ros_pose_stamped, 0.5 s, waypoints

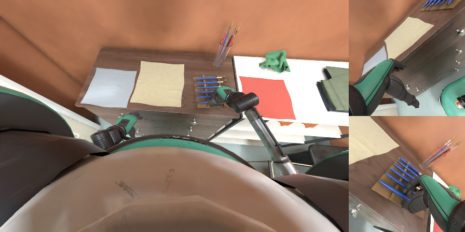R 406 -159 181, 5 1 -100, 98 20 5, 20, tips 15 30 124, 24 64 125, 7 65 125, -10 40 67, -22 39 60. L 204 218 167, 0 0 -100, -100 0 0, 96, tips 15 12 123, 21 -106 124, 4 -106 125, -13 -107 122, -28 -104 102. Base. Head 9 66. Camera 72 9 720, 38 6 -92, 15 -99 0
right_pose: {position: {x: 0.4063, y: -0.1588, z: 0.1809}, orientation: {x: 0.631, y: 0.775, z: 0.021, w: 0.017}}
right_gripper: {position: 0.0197}
right_thumb: {thumb_x: 0.0151, thumb_y: 0.0297, thumb_z: 0.1241}
right_index: {index_x: 0.0236, index_y: 0.0639, index_z: 0.1252}
right_middle: {middle_x: 0.0065, middle_y: 0.0649, middle_z: 0.1255}
right_ring: {ring_x: -0.0100, ring_y: 0.0400, ring_z: 0.0666}
right_little: {little_x: -0.0216, little_y: 0.0391, little_z: 0.0600}
left_pose: {position: {x: 0.2042, y: 0.2177, z: 0.1672}, orientation: {x: 0.707, y: -0.707, z: 0.000, w: 0.000}}
left_gripper: {position: 0.0960}
left_thumb: {thumb_x: 0.0150, thumb_y: 0.0120, thumb_z: 0.1231}
left_index: {index_x: 0.0211, index_y: -0.1056, index_z: 0.1242}
left_middle: {middle_x: 0.0040, middle_y: -0.1062, middle_z: 0.1253}
left_ring: {ring_x: -0.0126, ring_y: -0.1069, ring_z: 0.1215}
left_little: {little_x: -0.0282, little_y: -0.1044, little_z: 0.1022}
base: {forward: 0.0000, left: 0.0000, turn_left: 0.000}
head: {pan: 0.150, tilt: 1.148}

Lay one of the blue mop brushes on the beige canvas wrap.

right_pose: {position: {x: 0.4042, y: -0.1584, z: 0.1757}, orientation: {x: 0.627, y: 0.771, z: 0.085, w: 0.070}}
right_thumb: {thumb_x: 0.0152, thumb_y: 0.0297, thumb_z: 0.1241}
right_index: {index_x: 0.0239, index_y: 0.0641, index_z: 0.1247}
right_middle: {middle_x: 0.0058, middle_y: 0.0644, middle_z: 0.1254}
right_ring: {ring_x: -0.0108, ring_y: 0.0401, ring_z: 0.0662}
right_little: {little_x: -0.0212, little_y: 0.0389, little_z: 0.0603}
left_pose: {position: {x: 0.2041, y: 0.2176, z: 0.1676}, orientation: {x: 0.707, y: -0.707, z: 0.000, w: 0.000}}
head: {pan: 0.147, tilt: 1.147}
